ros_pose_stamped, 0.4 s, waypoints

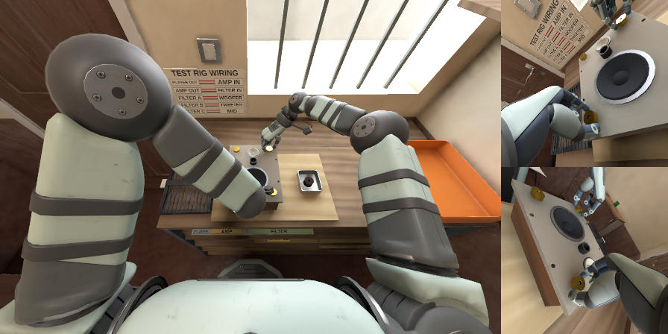R 576 -78 124, 1 0 -100, -37 93 0, 16, tips 13 19 104, 12 60 105, 5 36 62, -9 34 55. L 382 56 123, 0 1 -100, -91 -42 0, 16, tips 12 -20 104, 13 -60 105, 6 -37 58, -9 -34 52. Base. Head 0 55. Camera 127 -2 636, 57 0 -82, 0 -100 0
right_pose: {position: {x: 0.5762, y: -0.0776, z: 0.1245}, orientation: {x: -0.191, y: 0.982, z: 0.001, w: 0.006}}
right_gripper: {position: 0.0159}
right_thumb: {thumb_x: 0.0127, thumb_y: 0.0194, thumb_z: 0.1043}
right_index: {index_x: 0.0124, index_y: 0.0598, index_z: 0.1050}
right_middle: {middle_x: 0.0055, middle_y: 0.0360, middle_z: 0.0618}
right_ring: {ring_x: -0.0085, ring_y: 0.0338, ring_z: 0.0555}
left_pose: {position: {x: 0.3818, y: 0.0562, z: 0.1234}, orientation: {x: -0.842, y: 0.539, z: 0.002, w: 0.004}}
left_gripper: {position: 0.0160}
left_thumb: {thumb_x: 0.0123, thumb_y: -0.0195, thumb_z: 0.1042}
left_index: {index_x: 0.0134, index_y: -0.0595, index_z: 0.1049}
left_middle: {middle_x: 0.0056, middle_y: -0.0367, middle_z: 0.0583}
left_ring: {ring_x: -0.0090, ring_y: -0.0343, ring_z: 0.0521}
base: {forward: 0.0000, left: 0.0000, turn_left: 0.000}
head: {pan: 0.002, tilt: 0.960}

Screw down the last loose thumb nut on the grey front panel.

right_pose: {position: {x: 0.5748, y: -0.0777, z: 0.1239}, orientation: {x: -0.267, y: 0.964, z: 0.002, w: 0.005}}
right_gripper: {position: 0.0158}
right_thumb: {thumb_x: 0.0127, thumb_y: 0.0195, thumb_z: 0.1043}
right_index: {index_x: 0.0123, index_y: 0.0596, index_z: 0.1050}
right_middle: {middle_x: 0.0054, middle_y: 0.0362, middle_z: 0.0624}
right_ring: {ring_x: -0.0085, ring_y: 0.0339, ring_z: 0.0549}
left_pose: {position: {x: 0.3808, y: 0.0555, z: 0.1229}, orientation: {x: -0.884, y: 0.467, z: 0.000, w: 0.000}}
left_gripper: {position: 0.0158}
left_thumb: {thumb_x: 0.0126, thumb_y: -0.0203, thumb_z: 0.1042}
left_index: {index_x: 0.0124, index_y: -0.0595, index_z: 0.1049}
left_middle: {middle_x: 0.0056, middle_y: -0.0366, middle_z: 0.0624}
left_ring: {ring_x: -0.0080, ring_y: -0.0344, ring_z: 0.0539}
